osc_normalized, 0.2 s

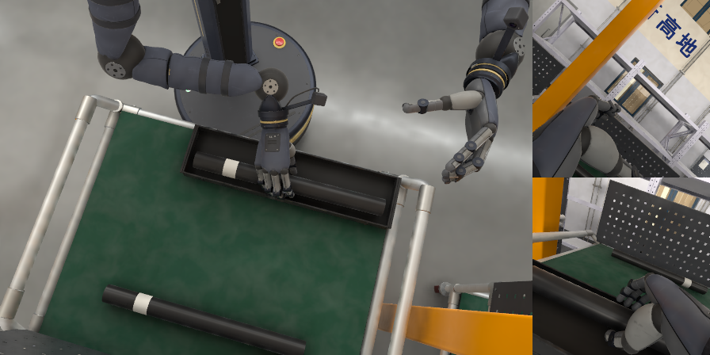R 512 -136 837, 48 4 -88, 69 -64 35, 47, tips 15 16 125, 21 78 126, 4 78 126, -13 77 122, -28 80 110. L 623 18 1209, -13 -99 2, -95 12 -27, 96, tips 15 12 123, 21 -106 124, 4 -106 125, -13 -107 122, -28 -104 102. Camera 699 -303 1865, -21 12 -97, 49 87 0

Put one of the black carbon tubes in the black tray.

[-0.009, 0.013, 0.055, 0.000, 0.000, 0.000, 0.02, 0.000, 0.000, 0.000, 0.000, 0.000, 0.000, 0.000, 0.000, 0.000, 0.000, 0.007, -0.001, 0.000, 0.000, 0.000, 0.000, 0.000, 0.000, 0.000, 0.000, 0.000, -1.00, 0.000, 0.000, 0.000, 0.000, 0.000, 0.000, 0.000, 0.000, 0.000, 0.000, 0.000, 0.000, 0.000, 0.000, 0.000]
